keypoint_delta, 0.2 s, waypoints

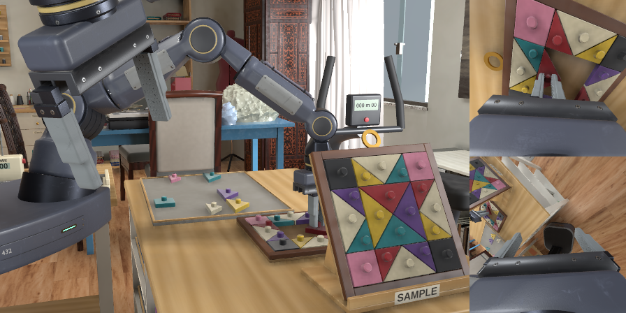R -104 72 464, 19 92 34, -41 39 -82, 110. L 188 362 1086, 0 100 0, -89 0 -45, 14. Base. Camera 1197, 0 19 98, 100 1 0

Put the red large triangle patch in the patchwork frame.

R500500500 L500500500487499494512499506 B500500500
